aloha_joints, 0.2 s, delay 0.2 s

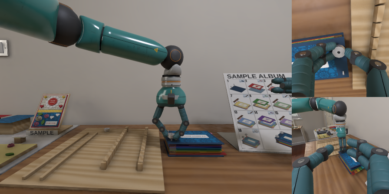R joints 88 21 4 34 105 -99 7, 631 -15 214, -21 98 0, 98 21 0, 26, tips 0 -22 145, 12 21 147, -12 21 146. L joints 108 66 -87 86 -82 77 156, 576 246 64, 0 -1 -100, -40 92 -1, 15, tips 0 15 143, 12 -16 145, -12 -17 146. Torso joints 400. Base. Head 36 4. Camera 173 53 213, 81 58 -8, 58 -81 0
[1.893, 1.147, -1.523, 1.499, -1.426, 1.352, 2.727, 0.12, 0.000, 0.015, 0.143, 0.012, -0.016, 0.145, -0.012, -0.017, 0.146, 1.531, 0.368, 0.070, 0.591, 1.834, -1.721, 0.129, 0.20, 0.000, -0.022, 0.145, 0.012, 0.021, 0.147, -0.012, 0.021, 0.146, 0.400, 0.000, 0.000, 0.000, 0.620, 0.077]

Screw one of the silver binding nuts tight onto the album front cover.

[1.888, 1.144, -1.524, 1.497, -1.428, 1.348, 2.728, 0.00, 0.000, -0.004, 0.135, 0.012, -0.001, 0.139, -0.012, 0.002, 0.138, 1.531, 0.368, 0.069, 0.591, 1.834, -1.721, 0.128, 0.21, 0.000, -0.022, 0.145, 0.012, 0.021, 0.147, -0.012, 0.021, 0.146, 0.400, 0.000, 0.000, 0.000, 0.619, 0.077]
